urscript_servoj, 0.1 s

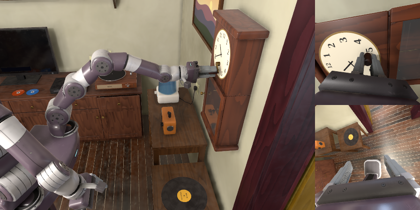R joints 22 -7 6 136 37 37 125, 352 -227 1289, 35 26 -90, 12 -97 -23, 94. L joints 13 38 2 74 -13 -25 83, 756 321 1488, 99 14 1, -4 32 -95, 22. Torso joints 917. Camera 571 -665 1997, -6 81 -58, 100 6 -1
servoj([0.3779, -0.1265, 0.1065, 2.3679, 0.6513, 0.6414, 2.1800]) # right
rq_move(0) # right
servoj([0.2317, 0.6682, 0.0303, 1.2931, -0.2265, -0.4365, 1.4538]) # left
rq_move(196) # left
set_torso([0.917])

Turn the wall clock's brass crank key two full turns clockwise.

servoj([0.3503, -0.1317, 0.1010, 2.3717, 0.6384, 0.6325, 2.2155]) # right
servoj([0.2588, 0.6899, 0.0487, 1.2880, -0.2123, -0.4768, 1.3102]) # left
rq_move(221) # left
